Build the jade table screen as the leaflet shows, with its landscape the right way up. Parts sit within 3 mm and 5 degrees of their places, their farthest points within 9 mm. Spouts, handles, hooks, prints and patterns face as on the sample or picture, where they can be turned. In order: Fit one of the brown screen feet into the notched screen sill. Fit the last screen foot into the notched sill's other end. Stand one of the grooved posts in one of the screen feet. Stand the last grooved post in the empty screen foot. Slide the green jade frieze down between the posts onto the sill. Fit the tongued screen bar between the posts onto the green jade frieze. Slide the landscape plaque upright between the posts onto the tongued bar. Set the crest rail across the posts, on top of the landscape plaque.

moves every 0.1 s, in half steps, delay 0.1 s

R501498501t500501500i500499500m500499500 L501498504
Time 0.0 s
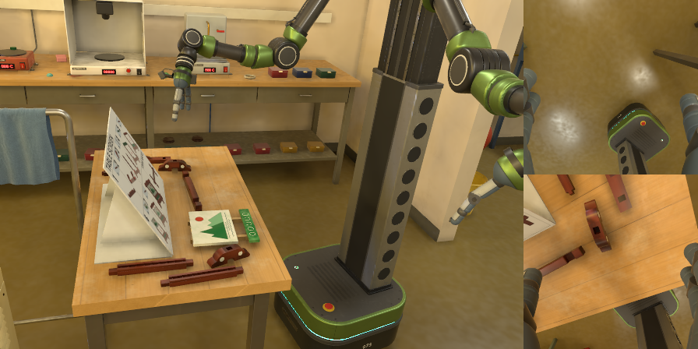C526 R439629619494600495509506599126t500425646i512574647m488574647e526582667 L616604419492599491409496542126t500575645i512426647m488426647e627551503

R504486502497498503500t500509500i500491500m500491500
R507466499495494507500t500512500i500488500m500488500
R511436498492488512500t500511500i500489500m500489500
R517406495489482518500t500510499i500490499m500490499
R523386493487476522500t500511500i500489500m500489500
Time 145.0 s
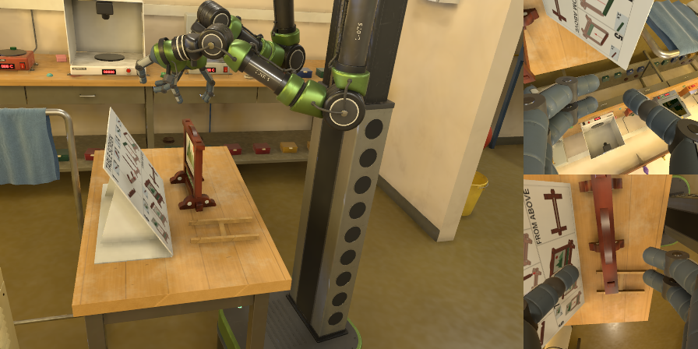C526 R457600570506600501594494534060t500461646i512537646m488538647e527578630 L433583543449574545414458471022t500520645i512481646m488481646e556581513

done
